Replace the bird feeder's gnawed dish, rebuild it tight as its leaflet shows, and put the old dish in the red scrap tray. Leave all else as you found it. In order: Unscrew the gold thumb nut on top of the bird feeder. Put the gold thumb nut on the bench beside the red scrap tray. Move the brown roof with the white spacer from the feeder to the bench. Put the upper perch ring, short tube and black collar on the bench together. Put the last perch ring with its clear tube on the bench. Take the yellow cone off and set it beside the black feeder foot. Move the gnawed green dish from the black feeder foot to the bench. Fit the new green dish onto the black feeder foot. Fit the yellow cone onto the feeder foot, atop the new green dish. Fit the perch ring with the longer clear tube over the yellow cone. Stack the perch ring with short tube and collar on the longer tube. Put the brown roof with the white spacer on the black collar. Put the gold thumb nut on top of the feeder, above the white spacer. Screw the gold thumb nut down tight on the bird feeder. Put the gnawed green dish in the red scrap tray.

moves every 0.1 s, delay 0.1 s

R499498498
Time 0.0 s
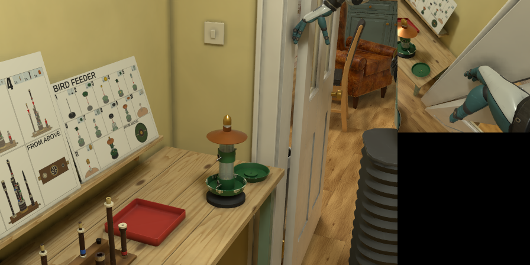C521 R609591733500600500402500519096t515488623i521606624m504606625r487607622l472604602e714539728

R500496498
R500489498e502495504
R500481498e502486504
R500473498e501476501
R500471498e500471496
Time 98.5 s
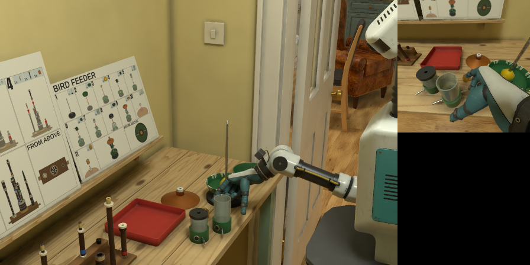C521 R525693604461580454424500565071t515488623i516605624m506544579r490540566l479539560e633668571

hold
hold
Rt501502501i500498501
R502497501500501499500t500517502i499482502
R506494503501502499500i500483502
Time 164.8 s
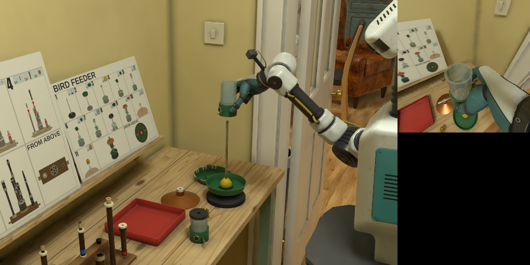C521 R527626645440578484474500597053t516511624i524579625m506578625r490542556l478542551e616642599

hold
hold
hold
R500502498501500500500
R499506498502500499500
R499513498
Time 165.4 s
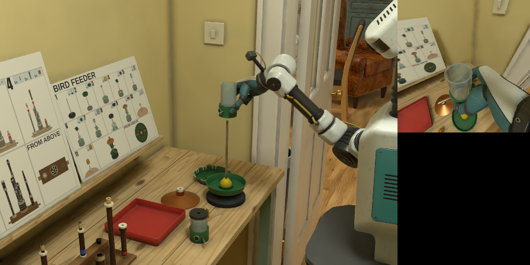C521 R527628646440579484475500597053t516511624i524579625m506578625r490542556l478542551e616643598

R499520499
R500530499
R501538499
R501548498
R500554499
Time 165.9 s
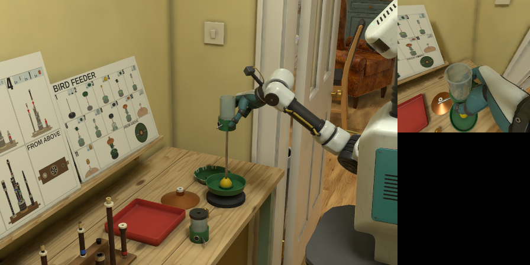C521 R526643646441579485475499597053t516511624i524579625m506578625r490542556l478542551e622650593

R500557498
R500556498
R501551498
R501544499
R500534499
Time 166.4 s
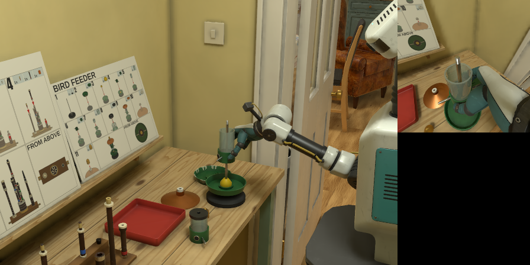C521 R526671645441579485475500597053t516511624i524579625m506578625r490542556l478542551e625660583

R500527498
R500517498
R501510499
R501503499
hold
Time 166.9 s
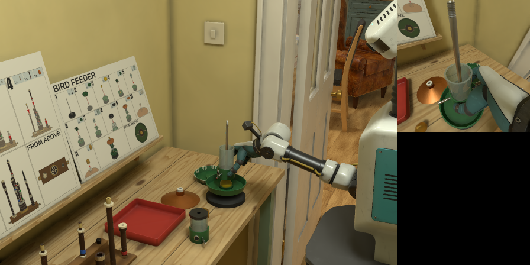C521 R526683645441579485475499597053t516511624i524579625m506578625r490542556l478542551e624663580

hold
R500498499
hold
R500499499
R501501499
R501506499
R501510499
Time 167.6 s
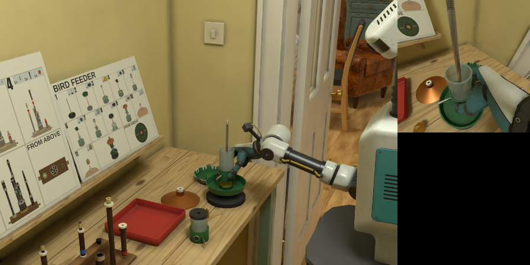C521 R526684646441579485475499597053t516511624i524579625m506578625r490542556l478542551e624663579

R500511499
R500509499
R500507499
R501504499
R501504499
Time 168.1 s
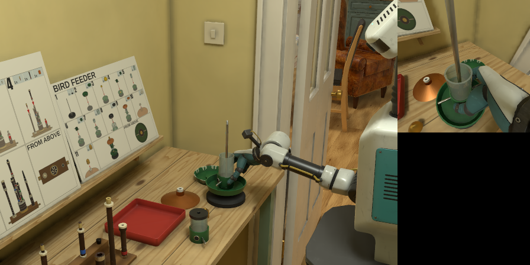C521 R526690646441579485475499597053t516511624i524579625m506578625r490542556l478542551e623665577

R501504499
R500502499
hold
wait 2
R500498498t500506500i500497500m500497499
Rt501500500i500499500m500499500
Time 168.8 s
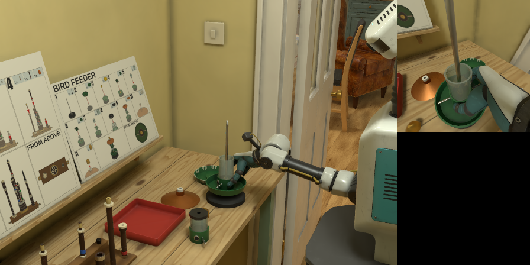C521 R526691646441579485475499597054t516510625i524579625m506579625r490542556l478542551e623665577

Rt500498500i500502500m500502500
R501498499t500496500i500504500m500504500
R503495499t500491500i500512500m500514500r500499502l500499501
R506491500t499489500i500513500m500515500r501497503l501498505
R511484502t499494500m500510500r500499506l500499503
R516476504r500499504l501498504
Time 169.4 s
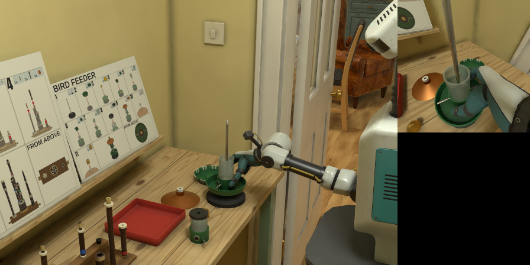C521 R529688646441579485475499597080t515498625i524593625m506594626r490540560l478541555e626664579

R518466504500499500500r500500503l501498503
R519456504500498500500r500500502l501499504
R515447502500496500500r500500502l500500502
R510441501500494500500r500500502l500500502
R504438499500493500500r500500502
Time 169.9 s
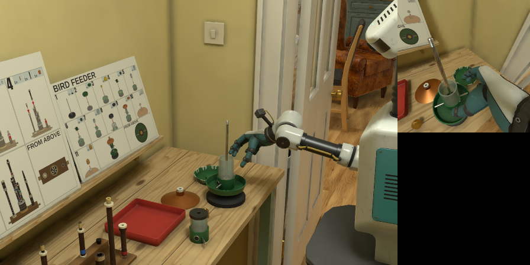C521 R536667648441579483471499596080t515499625i524594625m506594626r490540564l479539559e641647592

R500438498500492500500
R497438494500491500500
R494440489500490500500r500500501
R490442481500490500500
R486448473499490500500
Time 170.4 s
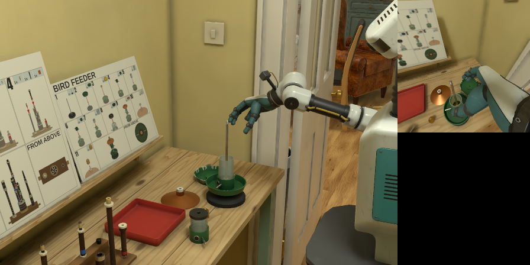C521 R535637644445579474456499590080t515499625i524594625m506594626r490540566l479539560e643627603

R482457463499489500500
R477467456500489500500
R474479450500490500500
R472491447500491500500
R473504447500491500500
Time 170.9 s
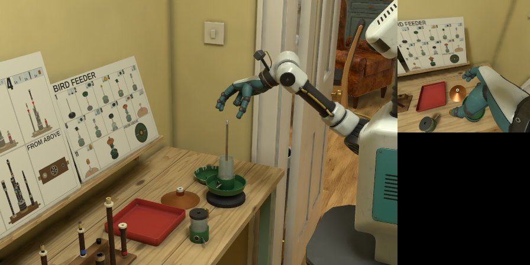C521 R524623622450579464441500581080t515499625i524594625m506594626r490540566l479539560e619640599

R474515449500490500500
R478528455500490500500
R482538462500490500500
R486548471500490500500
R489553478500490500500
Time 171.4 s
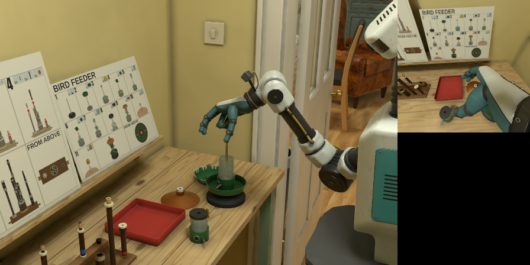C521 R513638601457579456428499570080t515499625i524594625m506594626r490540566l479539560e604658582

R493558486499490500500
R496558491500491500500
R498558495500492500500
R498558496500493500500
R498555496500493500500
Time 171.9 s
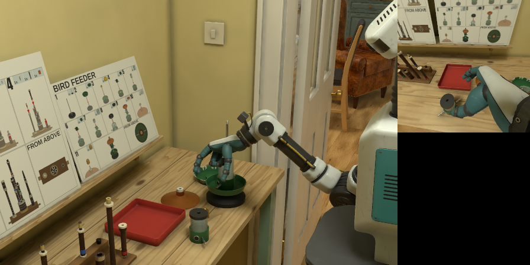C521 R510669597465579450418500558080t515499625i524594625m506594626r490540566l479539560e611668572

R497549494500494501500
R496540493500496501500
R496530491500498500500
R497519492
R497510493
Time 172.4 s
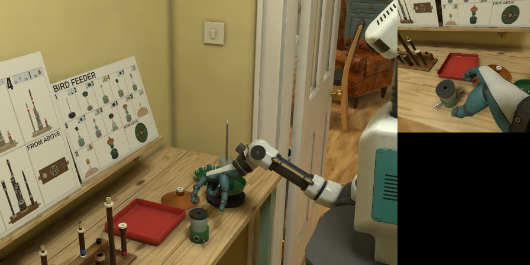C521 R509688594468578447415500552080t515499625i524594625m506594626r490540566l479539560e611672564

R499504496
hold
hold
hold
R498502496i500499500
R496507493t500507501i500496501m500497500r500500499l500500499
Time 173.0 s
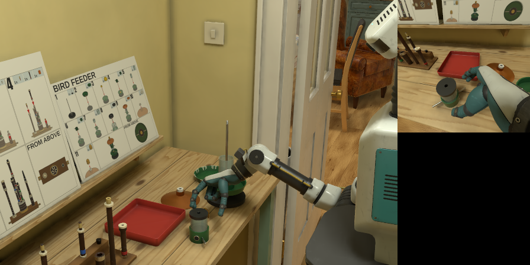C521 R508690593468578447415500552080t515499625i524594625m506594626r490540566l479539560e610672563

R493516487t500502500i500498500m500498500r500501500l501500500
R491523483t500509501i500495501m500496500r500500499l500500499
R491524481t500499500i500501500m500500499r500500501l500500501
R492520484t500505500i500497500m500496499r500500499l500500499
R494514489t500496499i500502499m500501500r500500501l500500501
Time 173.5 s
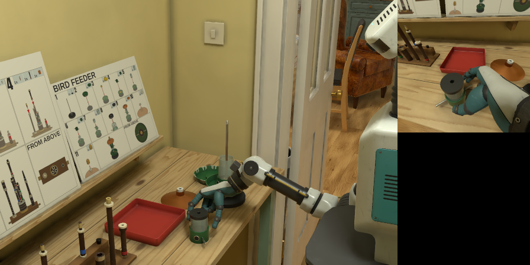C521 R504700587468578447415500552071t515505625i524590626m506591625r490540566l479539559e606675554

R496509492
R498503495
Rm500501500
hold
hold
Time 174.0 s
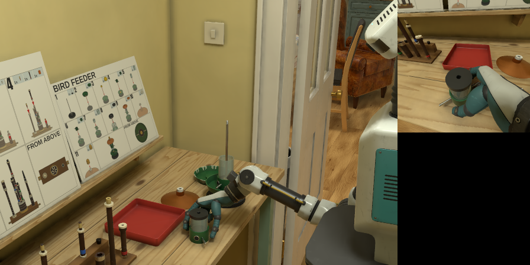C521 R503703584468578447415500552075t515502624i524592625m506592625r490540566l478539560e605676551

Rt500504500i500494500m500495500
hold
Rt500504500i500494500m500495500
Rt500504500i500494500m500495500
Rt500504500i500494500m500495500
Rt500504500i500495500m500495500
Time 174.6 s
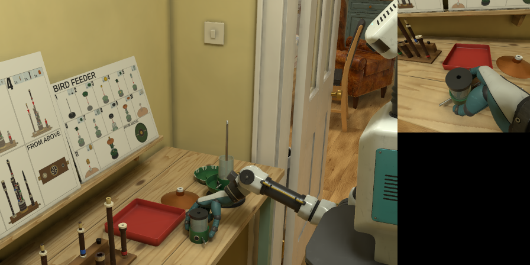C521 R503703584468578447415500552060t515508624i524582625m506584625r490540566l478539560e605676551

Rt500504500i500495500m500495500
Rt500504500i500495500m500495500
Rt500499500i500500501m500495500
Rt500503500i500499500m500499500r500500499l500500499
Rt500508499i499497499m500498499r500500498l501501498
Rt501514499i499494499m500496499r500500497l501500497
R500497499r500500497l501500497
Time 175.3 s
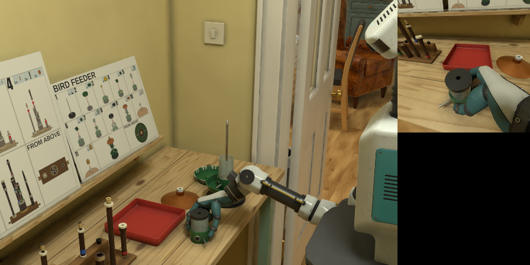C521 R503703584468578447415500552054t515510624i524579625m506580625r490540565l479539559e605676551

R500494499i500493500m500493499r500500497
R500487499t501512499r500500497l501500497
R501480500r500500497
R502472501t501513499r500500497l500500498
R504465503500502500500r500500497l500500498
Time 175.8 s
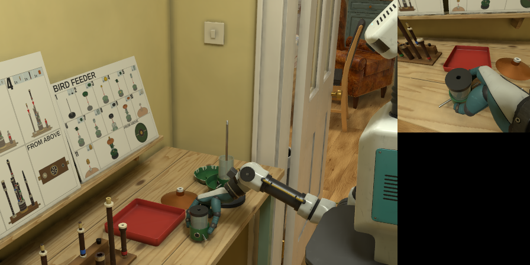C521 R503698584468578447415500552053t515511624i524578626m506579625r491540560l480539554e605675553

R508458507500505500500
R512452512500508500500
R516449517500511500500r499501499l500501499
R518448521500513500500
R520449524500515500500
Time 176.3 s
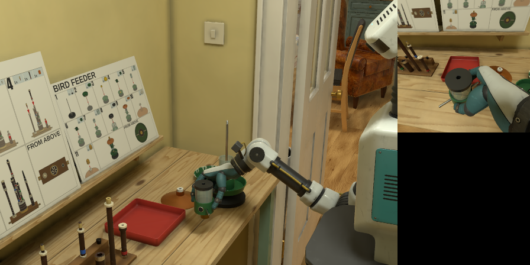C521 R508676591461578452422500563053t515511624i524578626m506579625r490540558l479540552e609673561

R520449525500515500500r500501499l500501499
R520450527500515500500
R519452528500515500500
R518453531500516500500r500502499l500501499
R517454533500516500500
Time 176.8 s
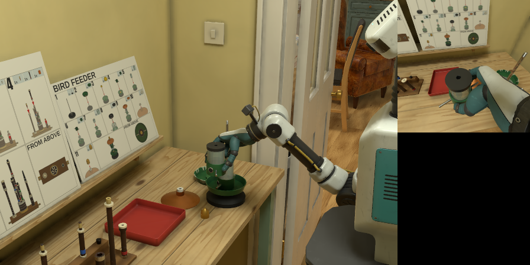C521 R518652605449578464442500581053t515511624i524578626m506579625r490541557l478541551e616663579

R515456535500516500500
R514458538500516500500
R511462541500516500500
R509466543500515500500
R507472541500514500500
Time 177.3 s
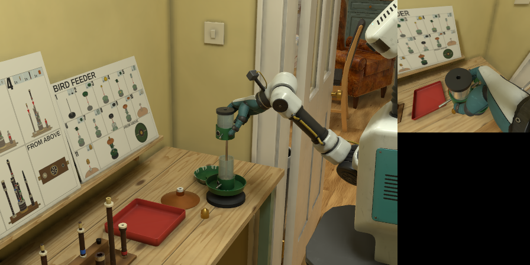C521 R524632626441578479467500594053t515511624i524578626m506579625r490543556l478542551e616649593

R506478538501513500500
R504485531501511500500
R503493525501508500500
R502499517500506500500
R502503509
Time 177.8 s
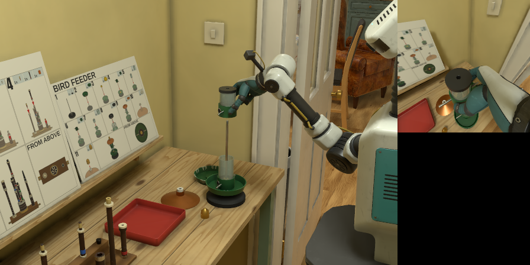C521 R527625643439578490485500599053t515511624i524578626m506579625r490543556l478542551e611645596

R501503502
hold
hold
hold
R500501499
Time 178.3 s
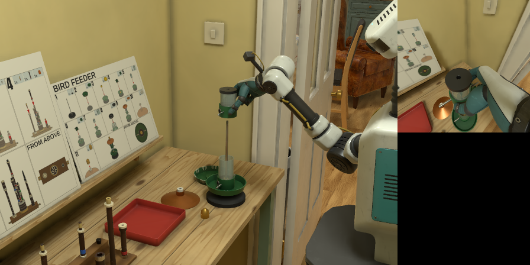C521 R527627645438578491487500599053t515511624i524578626m506579625r490543556l478542551e612645596

R499506499
R500513499
R500520498
R500528498
R500533498
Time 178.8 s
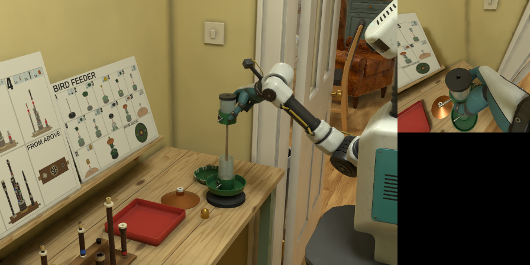C521 R527635645438578491487500599053t515511624i524578626m506579625r490543556l478542551e615649593

R500531498
R500526498
R500519498
R500513499
R501506499t502513499
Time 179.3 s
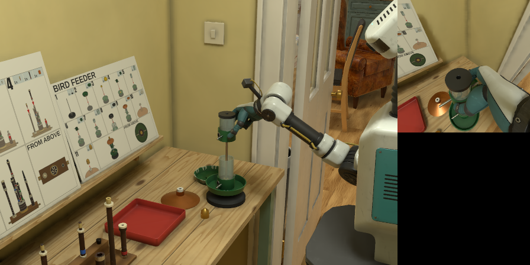C521 R526648645438578491487500599053t515511624i524578626m506579625r490543556l478542551e620654589

R501504498
R501503498
R500503499
R500503499
R500503499
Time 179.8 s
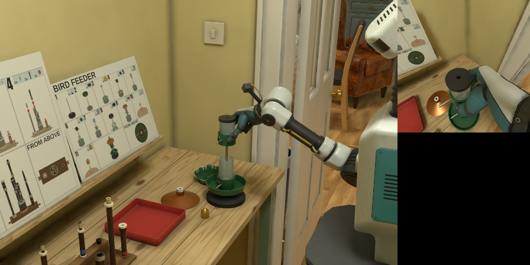C521 R527651645438578491487500599053t515511624i524578626m506579625r490543556l478542551e620655588

hold
hold
hold
R500500498501500500500
R501504498
R501511499501500499500
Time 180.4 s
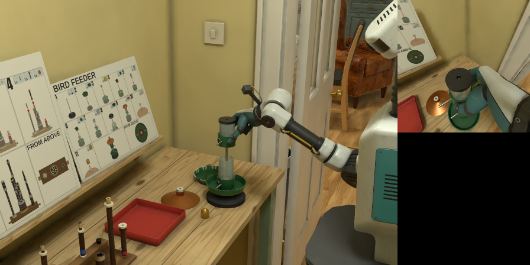C521 R526653645438578492487500599053t515511624i524578626m506579625r490543556l478542551e621656588

R500516499501500499500
R500518498
R500518498
R501515499
R500509499
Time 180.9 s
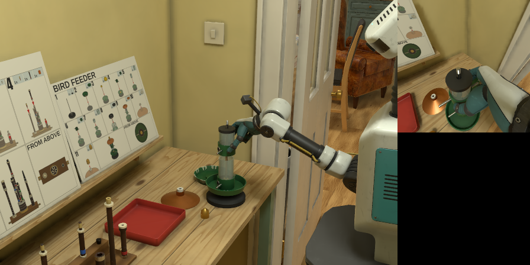C521 R527662645439579492486499599053t515511624i524578626m506579625r490543556l478542551e622659584

R501506499
R500505498
R501504499
R500503499
hold
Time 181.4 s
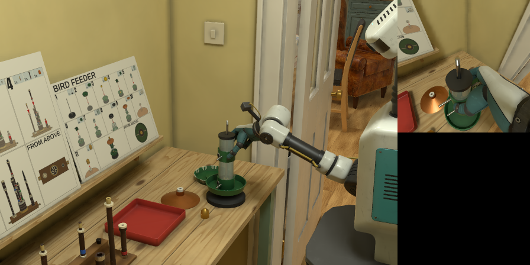C521 R527666645439579492487499599053t515511624i524578626m506579625r490543556l478542551e622660583

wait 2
Rt500506500i499497500m500497500
Rt499500500i500499500m500499500
Rt500498500i500502500m500502500
R501498498t500496500i500504500m500504500
R503496499t500491500i500513500m500512500r500499502l500499501
R506491499t500489500i500515500m500514500r500497503l501498505
R511484500t500493500i500510499r500498506l500499504
